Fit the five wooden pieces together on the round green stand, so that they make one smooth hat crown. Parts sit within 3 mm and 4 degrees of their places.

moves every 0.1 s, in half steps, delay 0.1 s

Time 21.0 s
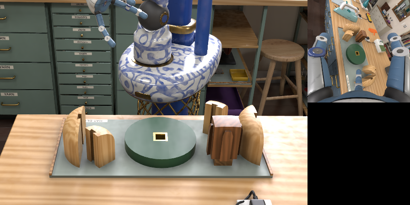C532 R484622561577539450451487414142t500418647i571541647m429541647e495561634

hold
R499500497
R497498488
R492498470503498499500
R486500449505496498500
R487502428507494499500e468510439
R493506409508492502500e473518420
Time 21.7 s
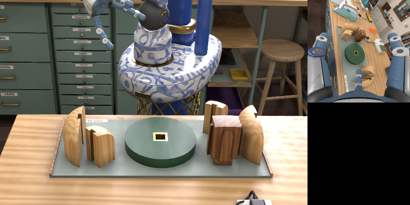C532 R482621555578540453453490413142t500418647i571541647m429541647e492562629

R507514389511490505500e482526404
R525524373512488508500e495534390
R551534365512486512500e516542382
R580540363512482517500e541552382
R610546370511478518500e562560388
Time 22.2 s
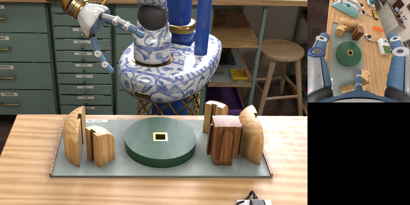C532 R486627525581549467464497407142t500418647i571541647m429541647e489570602

R636550384508476521500e581564400
R658552405506474525500e596564421
R668552430504474524500e600564440
R664548454502476521500e595558460
R644542473499478517500e583550476
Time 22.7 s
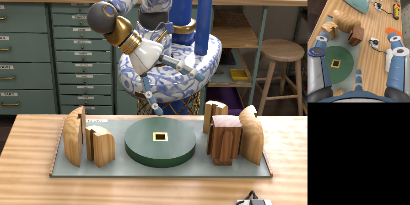C532 R523641497573568492488501401142t500418647i571541647m429541647e510588576

R615532489498480514500e568540487
R580522497498486508500e546526495
R539512500498494504500e524510500
R511502501
hold
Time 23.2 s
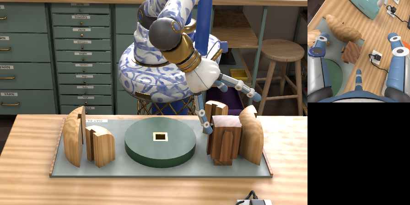C532 R550649494565576502503500400142t500418647i571541647m429541647e525597572

hold
R500504500t500502500i498499500m502499500
R500508500t500505500i496498500m504498500
R499516502i496498500m504498500
R497522501499500502500t500504500i496498500m504498500
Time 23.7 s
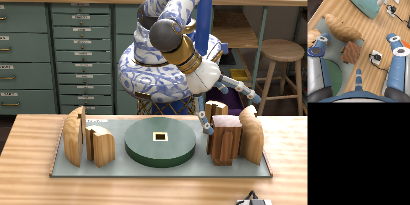C532 R550650494566575502503500400141t500422647i568539647m432539647e525597572

R497528501t500503500i496498500m504498500
R497532501t500503500i497498500m503498500
R497536501t500503500i497498500m503498500
R500536500t500503500i497498500m503498500
R500538500t500503500i497498500m503498500
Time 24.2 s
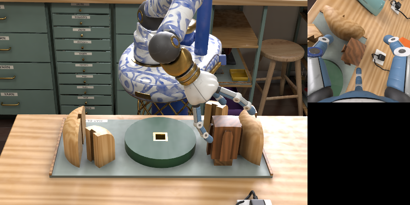C532 R549659494565576502503500400129t500427647i562536647m438536647e526599571

R497538501t500503500i497498500m503498500
R497536501t500503500i497498500m503498500e510516493
R500534500t500503500i497498500m503498500
R500530500t500503500i497498500m503498500
R498524499t500503500i497498500m503498500
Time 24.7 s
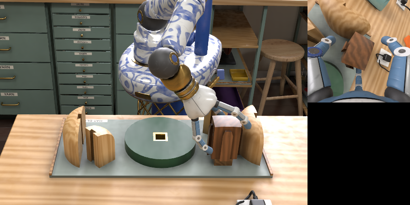C532 R549668494565576502503500400118t500432647i558533647m442533647e528602570

R498516499t500503500i497498500m503498500
R500510500t500503500i497498500m503498500
Rt500503500i497498500m503498500
Rt500503500i497498500m503498500
R500500500t500503500i496498500m504498500
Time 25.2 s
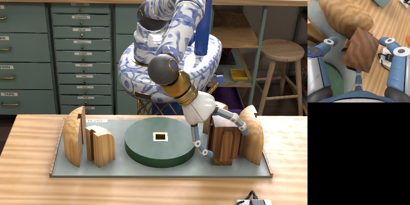C532 R549672494565576502503500400109t500437647i553531647m447531647e528604569

Rt500503500
Rt500503500i496498500m504498500
Rt500503500i496498500m504498500
Rt500503500m504498500
Rt500504500i496498500m504498500
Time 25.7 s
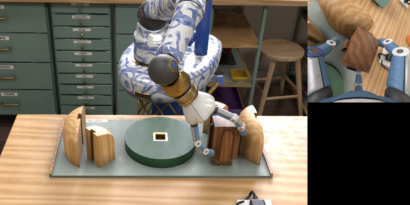C532 R549672494565576502503500400098t500441647i548528647m452528647e528604569

Rt500504500i496498500m504498500
Rt500504500i496498500m504498500
Rt500503500i496498500m504498500
Rt500503500i496497500m504497500
Rt500503500i496497500m504497500
Rt500504500i496497500m499500500
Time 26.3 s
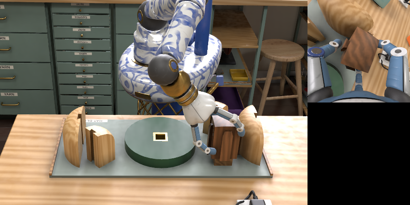C532 R549672494565576502503500400086t500447647i543525647m457525647e528604569

Rt500504500i501500500
Rt500505500
Ri494496499m507495499
Rt500511498i483489496m518489496
Rt500518496i473483492m527484492
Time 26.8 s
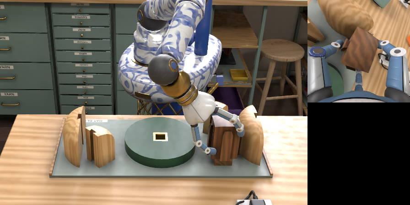C532 R549672494565576502503500400082t500451647i542525647m457525647e528604569

Rt500521495m523485493
R499496502t500527494i482483494m517484494
R499480502t500528494i490483496m510484496
R494460504500506500500t500526495i491482496m510482496
R480438511500522500500i491481495m509481496
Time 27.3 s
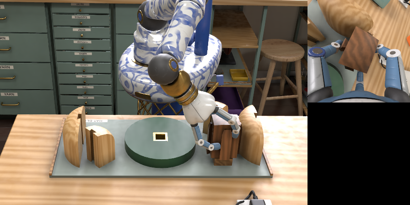C532 R549671494565576502503500400063t500451646i526522645m473522644e528603569

R463426518502540501500e511430558
R443440529502560501500i493480495m508481495e518418581
R430466534501576503500e518416596
R421484539502584501500i494480495m507481495e515426601
R418494540502588501500e513438601
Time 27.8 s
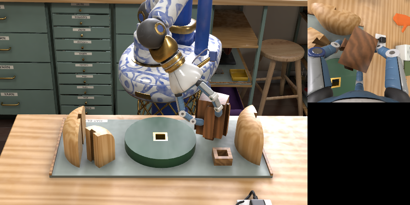C532 R537657499559576473460499408063t500450647i526520645m472520645e531584586

R418500540504590502500i495480495m506481495e513450596
R421500539504588502500i496479495m505481495e517464589
R425502534504584502500e526480573
R431506530502576501500i497480496m504481496e538498552
R449514521501558503500i484487493m516488493e540510527
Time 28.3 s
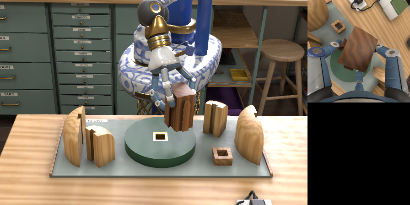C532 R514656509522577440406501466063t500448647i527519645m472519645e535572610

R468520512501538503500e534516507
R485514504
R495506502500506500500i485485493m515485493
R500500500500502500500
hold
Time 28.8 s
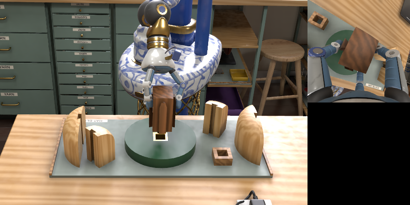C532 R506660512503577436400501497062t500450647i525521645m474521645e541574614

R500498500i487483493m514484493
hold
R497504501502498501500
R498510499504496502500
R498512499504498502500
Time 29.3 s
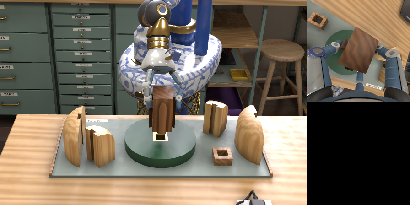C532 R506660512502577437400500497062t500450647i525521645m474521645e541575613

R497512501i488482493m514483493
R499514502
R499516502
R499518502
R500518500
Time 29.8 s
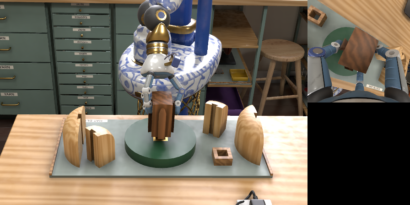C532 R505665512502579438400499496061t500450647i525521645m474521645e541576611

R500520500m513482493
R499518502
R499514502
R500508500
hold
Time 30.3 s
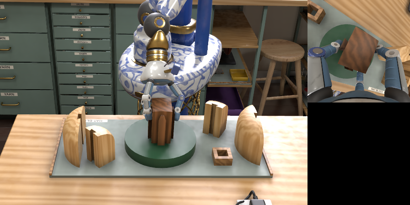C532 R505670512502579438400499496061t500450647i525521645m474521645e542577608

hold
Rt500520497i489490496m511490496
Rt500507499i497495499m503495499
Rt500499500i501500500m499500500
Rt500498500m499500500
Rt500498500i502500500m498501500
Rt500498500i502500500m498501500
R500500500t500495500i508502500m492503500
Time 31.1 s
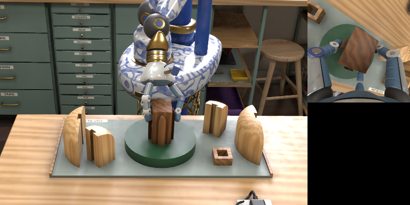C532 R505670512502579438400499496066t500447647i526523645m472523645e542577607

Rt500491500i521508501m482506501
Rt500494500i525509501m483505501
Rt500498500i516504501
Rt500502500i505500500m494501500
Rt500504500i499498500
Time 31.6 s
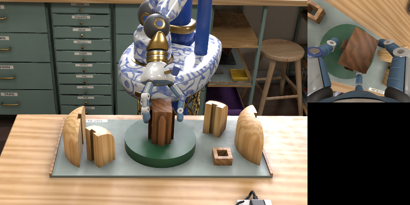C532 R505670512502579438400499496098t500440647i549530646m455528646e542577607

R500498500t500505500
R500482500
R500462500e495490520
R499438502e498486532
R502420501502500501500e502488538
R505422502503502499500e511496534
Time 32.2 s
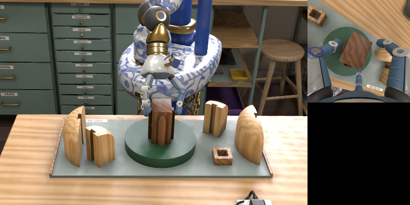C532 R505662512502578438400499496094t500445647i548528646m453528646e541575612

R511438505505506494500e522506523
R534464511515518487500
R558486522527532479500
R580498532536548475500
R591502537543558473500
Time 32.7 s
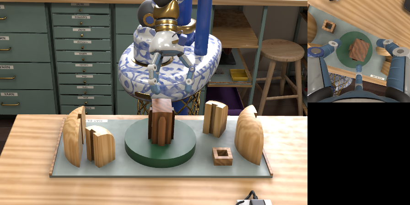C532 R513649515502585447401509509094t500445647i548528646m453528646e550579617

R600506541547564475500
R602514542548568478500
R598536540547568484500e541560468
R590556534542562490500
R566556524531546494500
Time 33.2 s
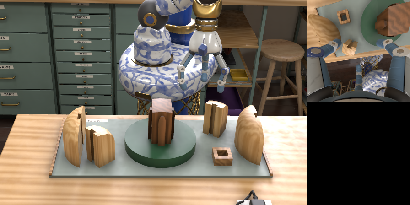C532 R538652527500599483427511568094t500445647i548528646m453528646e565594614

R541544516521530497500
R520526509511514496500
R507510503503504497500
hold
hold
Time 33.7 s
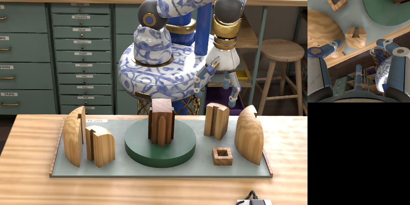C532 R549662531500600500447500585094t500445647i548528646m453528646e568601610

R501496478500504500500
R503494460500508500500
R503496451500510500500
R505498456500510500500
R502500472
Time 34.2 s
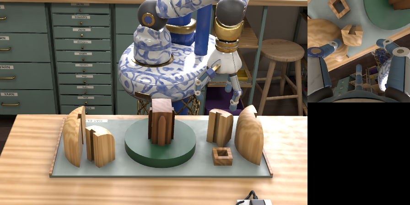C532 R549661524500600500451500587094t500445647i548528646m453528646e566603603

hold
hold
hold
R502506496498502499500t500501500i497498501m503498501
R503516493t500503500i496497501m505497501
